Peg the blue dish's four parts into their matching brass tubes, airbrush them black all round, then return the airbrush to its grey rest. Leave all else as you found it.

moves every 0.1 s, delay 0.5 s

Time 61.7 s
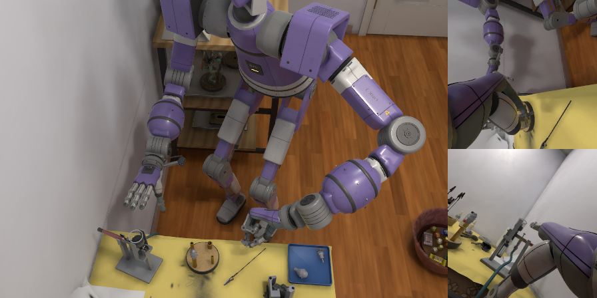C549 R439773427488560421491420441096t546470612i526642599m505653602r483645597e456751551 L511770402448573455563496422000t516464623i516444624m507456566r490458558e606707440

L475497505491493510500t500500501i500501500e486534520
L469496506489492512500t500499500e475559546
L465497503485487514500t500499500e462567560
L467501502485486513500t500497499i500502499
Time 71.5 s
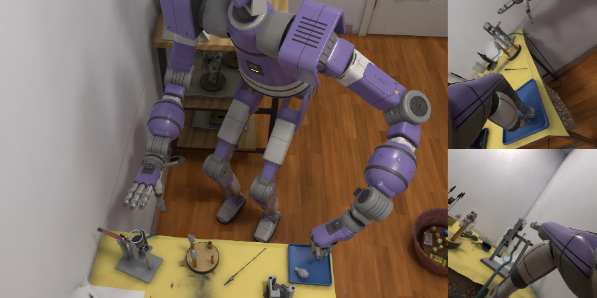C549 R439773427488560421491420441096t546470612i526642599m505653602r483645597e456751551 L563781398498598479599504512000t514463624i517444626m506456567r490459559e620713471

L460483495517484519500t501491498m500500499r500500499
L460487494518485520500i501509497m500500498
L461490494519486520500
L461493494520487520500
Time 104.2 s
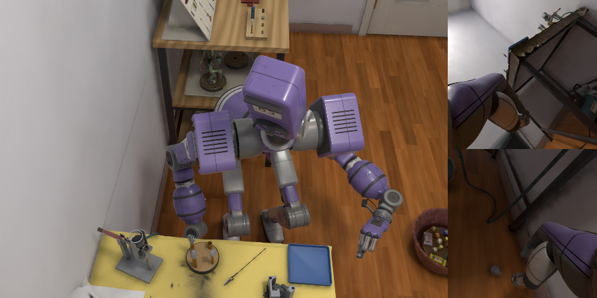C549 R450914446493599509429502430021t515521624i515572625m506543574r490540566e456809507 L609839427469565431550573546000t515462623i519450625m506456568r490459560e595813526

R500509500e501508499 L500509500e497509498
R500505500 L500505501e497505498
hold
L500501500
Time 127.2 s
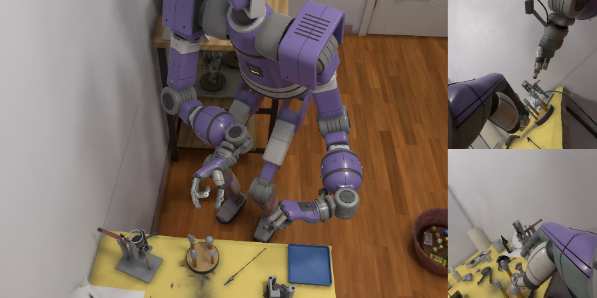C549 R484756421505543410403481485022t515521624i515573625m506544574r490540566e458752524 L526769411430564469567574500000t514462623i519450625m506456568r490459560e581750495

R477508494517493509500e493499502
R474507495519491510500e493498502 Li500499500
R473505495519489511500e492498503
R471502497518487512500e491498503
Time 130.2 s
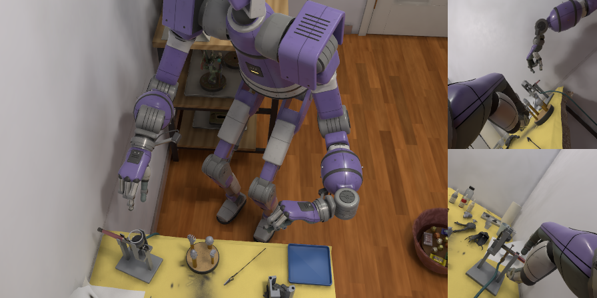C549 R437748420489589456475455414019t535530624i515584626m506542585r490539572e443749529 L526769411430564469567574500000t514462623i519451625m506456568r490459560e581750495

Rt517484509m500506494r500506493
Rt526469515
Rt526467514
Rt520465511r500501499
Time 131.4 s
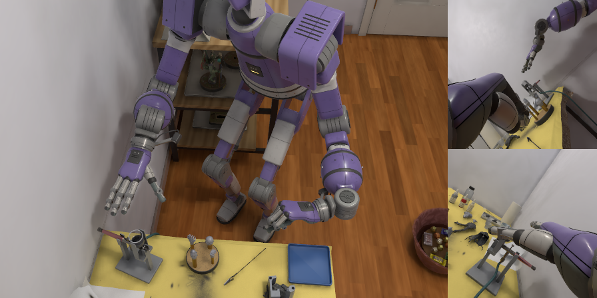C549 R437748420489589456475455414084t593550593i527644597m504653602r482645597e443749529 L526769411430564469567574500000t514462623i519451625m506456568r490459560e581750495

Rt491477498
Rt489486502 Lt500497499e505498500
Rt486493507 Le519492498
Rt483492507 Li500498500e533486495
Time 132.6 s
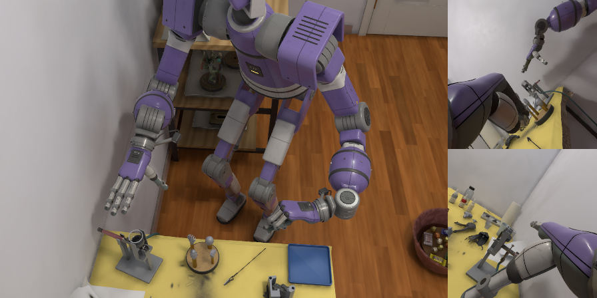C549 R437748420489589456475455414096t564472606i527644597m504653602r482645597e443749529 L526769411430564469568574500000t514462623i519451625m506456568r490459560e595743492

R483505470 L483486498522480502500
R488503479 L482486498521479503500
R495501490 L481487498520479505500e531452442
L482489498520477507500e518456436
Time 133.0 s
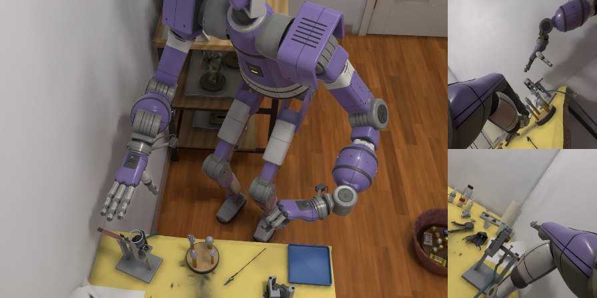C549 R434749415489589456475455414096t547470611i527644597m504653602r482645597e442748525 L525768411432566470567574511000t514462623i519451625m506456568r490459560e604737490

R500500500 L484493497519476507500e502477451
L485496497518475506500e490502474
L485498498517476507500
L484499499516476509500
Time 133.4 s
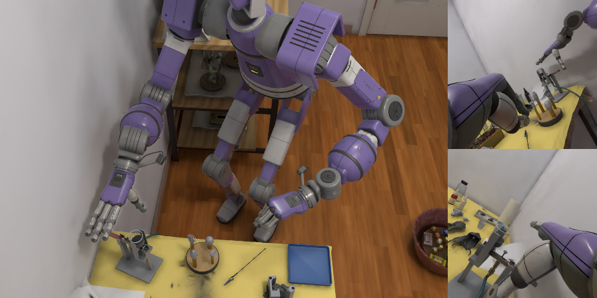C549 R427751402489589457475455414096t547470611i527644597m504653602r482645597e440744515 L518763411438574474557566549000t514462623i519451625m506456568r490459560e613727484

L483501500514475510500
L483502500512475510500
L483504499511475511500
L483505499510475512500
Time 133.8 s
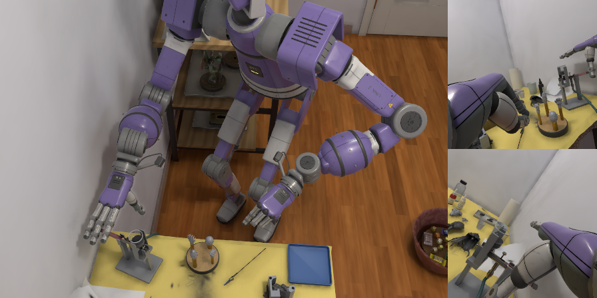C549 R427751401489589456475455414096t547470611i527644597m504653602r482645597e440744514 L511760410439575474530552580000t514462623i519451625m506456568r490459560e616717464

L483507500508474513500
L483509500507474512500
L482511501506473513500
L482512500504473513500
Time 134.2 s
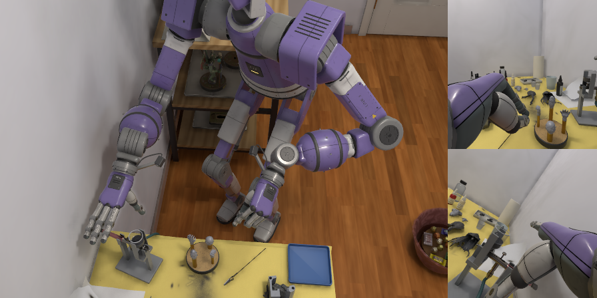C549 R427751401489589456475455414096t547470611i527644597m504653602r482645597e440743514 L504760410438572468493535593000t514462623i519451625m506456568r490459560e604734469

L483514501502474512500e450511513
L484513501501477511500e461506496
L487510501501482509500e473503489
L492506500501488506500e482501490
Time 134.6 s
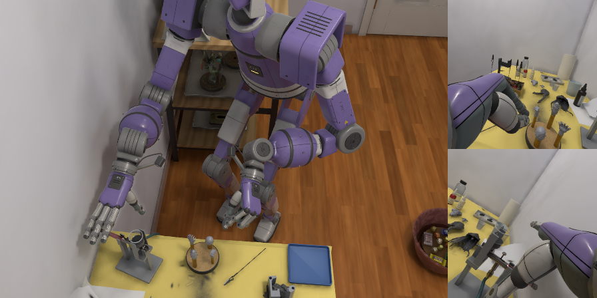C549 R427751401489589456475455414096t547470611i527644597m504653602r482645597e440743514 L497763409440566455455519587000t514462623i519451625m506456568r490459560e583749481

hold
L499501500
hold
hold
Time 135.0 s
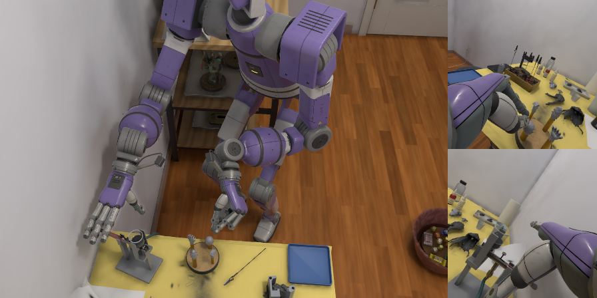C549 R427751402489589456475455414096t547470611i527644597m504653602r482645597e440743514 L490767409449558437424505565000t514462623i519451625m506456568r490459560e562755487

Li500496500
Lt500505501i499488502m500501508r500501503
Lt500526504i499468504m499497529r500504520
Lt498541503i502448500m498466553r498486549
Lt501546498i504450496m498439548r496446558
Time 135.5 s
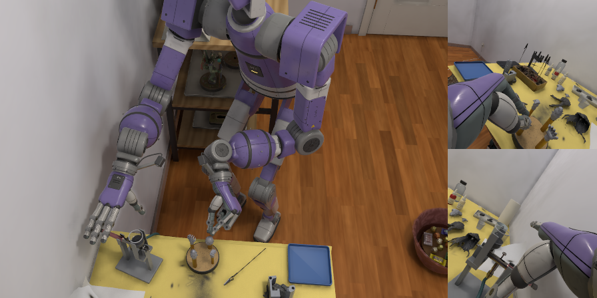C549 R427751401489589456475455414096t547470611i527644597m504653602r482645597e440743514 L488769408453556432418500557000t514462623i519451625m506456568r490459560e557755485

Lm499441528r497431540
Lt502517496i502487496
Li500497499m500488499r501481499
Lt500502499r501493499
Li500501500
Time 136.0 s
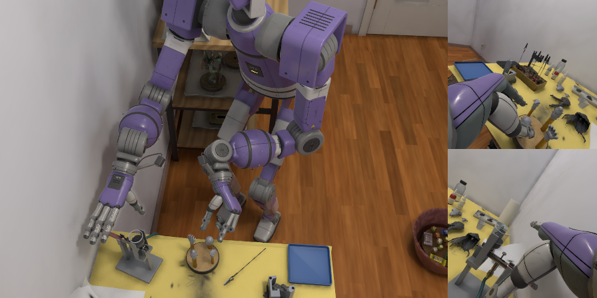C549 R427751401489589456475455414096t547470611i527644597m504653602r482645597e440743514 L488769408453556432418500557047t513490627i519413629m505444611r489459595e557755485

Lt500499500m500499500
Lt500499501i500501500
hold
Lt500499501i499501501
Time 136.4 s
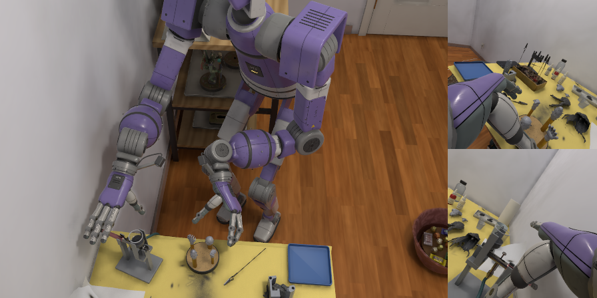C549 R427751401489589456475455414096t547470611i527644597m504653602r482645597e440743514 L488769408453556432418500557096t515514622i522392623m504395625r487397622e557755485

hold
hold
L494508492e499499484
L489515484500500501500e497497469
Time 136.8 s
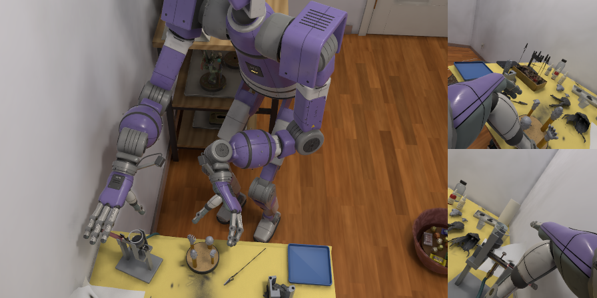C549 R427751401489589456475455414096t547470611i527644597m504653602r482645597e440743514 L488769408453556432418500557096t515513622i522394624m504394625r488393622e557755485

L486520478i500499500e493496465
L486520478e488496476
L487518480e485497485
L488516483
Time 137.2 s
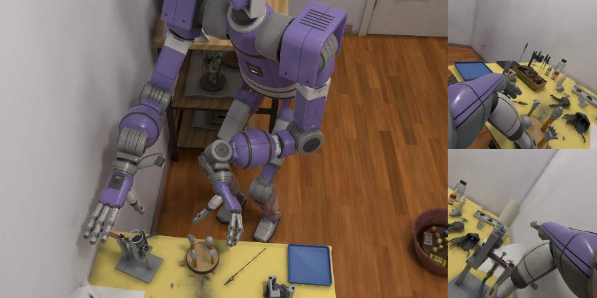C549 R427751401489589456475455414096t547470611i527644597m504653602r482645597e440743514 L488769408453556432418500557096t515512623i521395624m504393625r488393622e557755485

L493510490
hold
L500500500
hold
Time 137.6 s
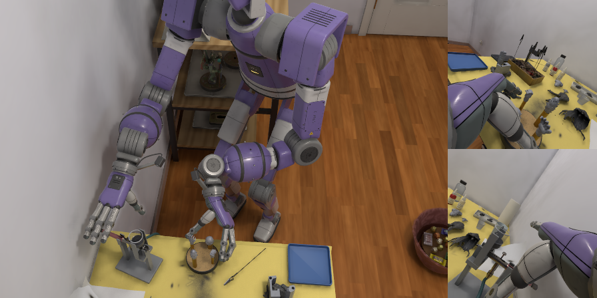C549 R427751401489589456475455414096t547470611i527644597m504653602r482645597e440743514 L483776401453556432418500557096t515512623i521394624m504393625r488393622e555754473

Lt500493501i500503501m500503500r500503500
Lt500487501i500509501m500509500r500509500
Lt500484501i500512501m500512500r500512500
Lt500487500i500511500m500512500r500511500
Lt500491500i500509499m500512500r500511500
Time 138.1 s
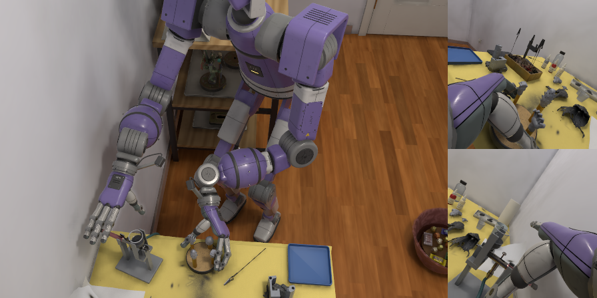C549 R427751401489589456475455414096t547470611i527644597m504653602r482645597e440743514 L480780396452556432418500557096t515512623i521395625m504393625r488393622e551753471

Lt500501500i500510499m500512500r500498500
Li501511500m500512500
Lt500487501i500501501m499500500r500501500
Lt501469498i500505500m500501499
Lt503455494i499512499m500504499r500504500
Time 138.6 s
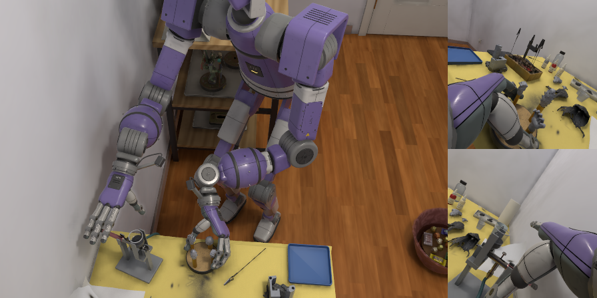C549 R427751401489589456475455414096t547470611i527644597m504653602r482645597e440743514 L480780396452556432418500557077t515498624i521408626m504405625r488403622e551753471

Lt503457492i500519498m500509498r500506501
Li500522498m500513498r500509501
Lt502463493
hold
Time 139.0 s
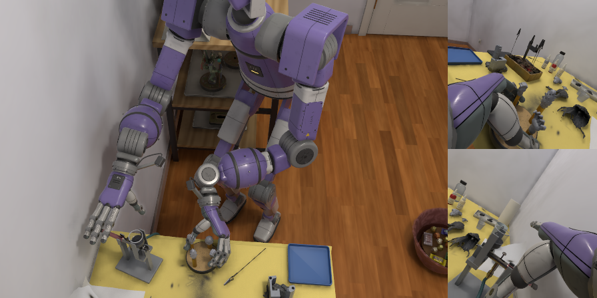C549 R427751401489589456475455414096t547470611i527644597m504653602r482645597e440743514 L480780396453556432418500557071t515501624i521417626m504414626r488402622e551753471

hold
R501503499 L501493499
R502506499 L501488499500501500500
R502507499 L500485499498506501500
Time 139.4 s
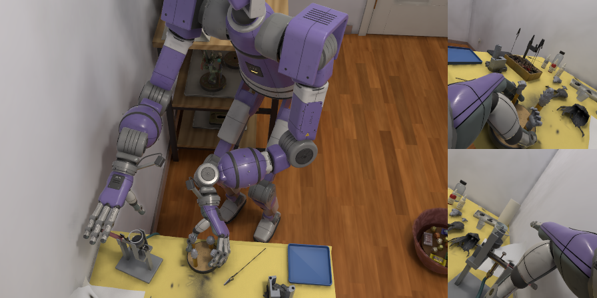C549 R427751401489589456475455414096t547470611i527644597m504653602r482645597e440743514 L480780396453556432418500557063t516490624i521414625m504412625r488401621e551753471

R502506499 L500488500497511502500
R502507499e498499501 L502490500496516502500
R503507499e495498502 L502492499495519501500
R502507499e494498502 L502493498495521501500
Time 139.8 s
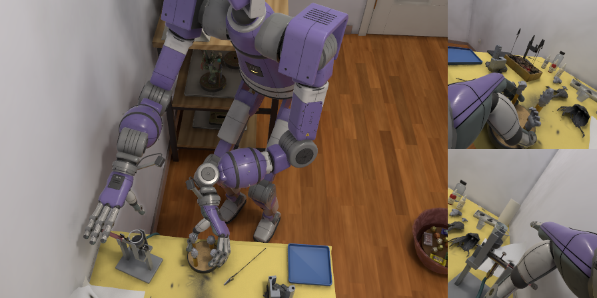C549 R427751401489589456475455414096t547470611i527644597m504653602r482645597e440744514 L480780396453556432418500557062t515491624i521415625m504413625r487402621e551753471

R502507499e496499501 L502495498495521502500
R502507499 L502495497495521502500
R502506499 L502494498495521502500
R502507499 L502494497494521502500t504463493r502510501
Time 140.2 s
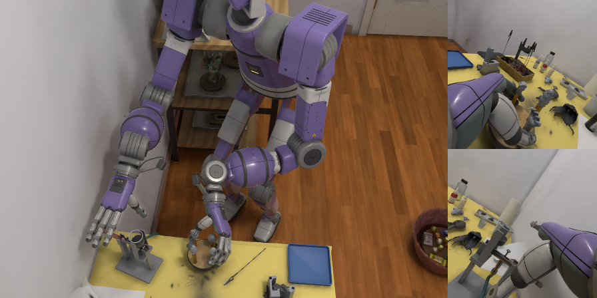C549 R428754401489589456474455414096t547470611i527644597m504653602r482645597e441744514 L480775396443553437426501568062t514491624i521415625m504413625r487402621e558753469

R502507499 L502495497494521502500
R503507499 L502495497495521502500
R503507499 L501494497495521502500
R502507499 L501494496494521502500
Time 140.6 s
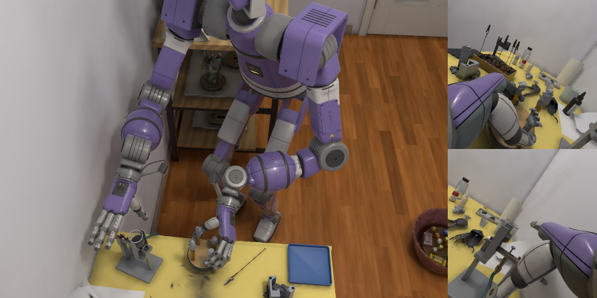C549 R428757400489589456474455414096t547470611i527644597m504653602r482645597e439743515 L480773396425547453449505586062t514491624i521415625m504413625r487402621e573748463

R502507498500499500500 L500494496494521502500
R502507498 L500494497495520501500
R502506499 L500494497495520501500
R502506500 L500495497495520501500
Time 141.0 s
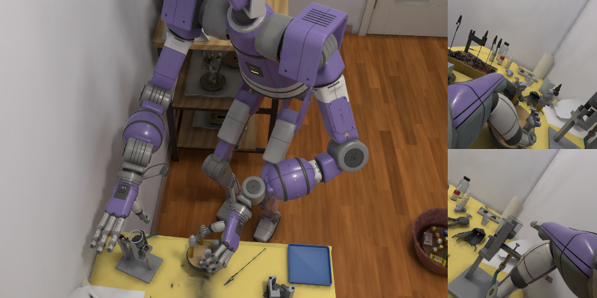C549 R429760400489589456474455414096t547470611i527644597m504653602r482645597e441744515 L480772395413542474477511597062t515491624i521415625m504414625r487402621e584742457

R502505499e497499500 L501497497495521501500
R502504499e493497500 L500495495495520499500
R500503499e493497500 L498493492495519495500
R501503500e497498500 L495494488497514488500
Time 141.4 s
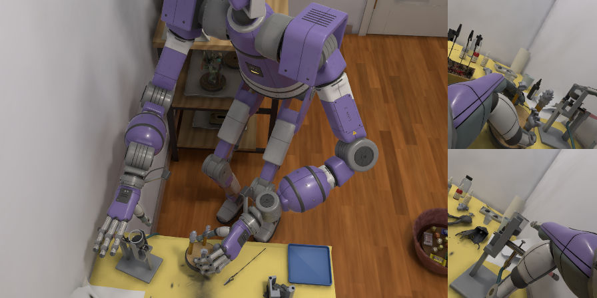C549 R430763399489589456475455414096t547470611i527644597m504653602r482645597e441744515 L479769395408538498506519598062t515491624i521415625m504414625r487402621e588738454

R501503500 L494496485499508482500
R501502500 L494497483499503479500
R502502500 L494498484499502479500
R502502500 L493498483499501479500
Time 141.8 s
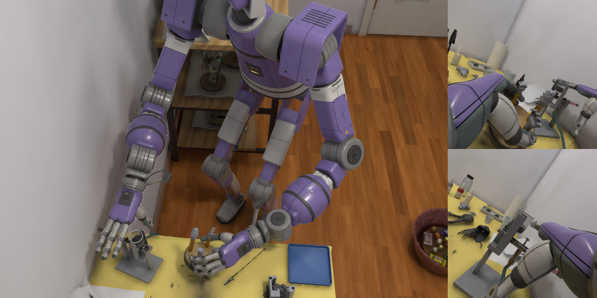C549 R431765399489589456475455414096t547470611i527644597m504653602r482645597e441744515 L480768394410538519530525592062t515491624i521415625m504414625r487402621e580745459

R502503500 L493498483499501478500
R501503500 L493497482499501478500
R501502500 L493497483499501479500
R501502500 L493498484499500481500
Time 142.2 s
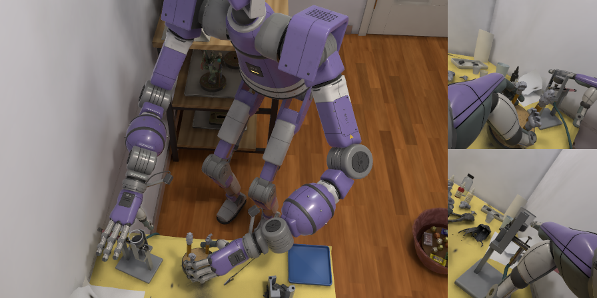C549 R431766398489589456475455414096t547470611i527644597m504653602r482645597e440744515 L477768389425557533551518584062t515491624i521415625m504414625r487402621e581733441

R501502499 L494498488499500485500
L496498493499501490500
hold
L500498500
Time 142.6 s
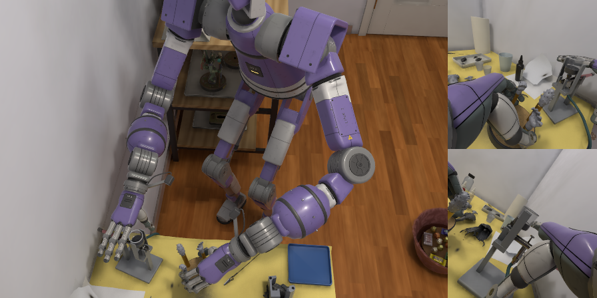C549 R432767398489589456475455414096t547470611i527644597m504653602r482645597e441744515 L475769382446577534556502583062t515491624i521415625m505414625r487402621e575722429

hold
R500500501
hold
R500504501
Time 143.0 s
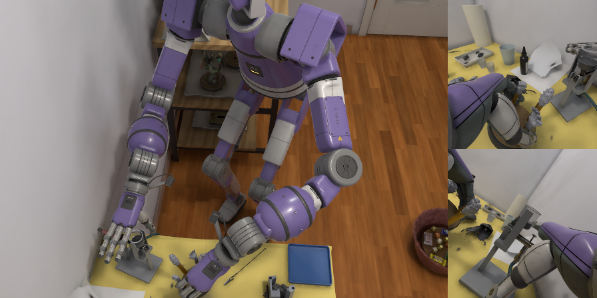C549 R432768398489589456475455414096t547470611i527644597m504653602r482645597e441744515 L474769377464587534556490583062t516491624i521415625m505414625r488402621e566718423

R500509501500501500500 L500498501499499500500
R500515501
R500516501 L501498502499499500500
R500517501
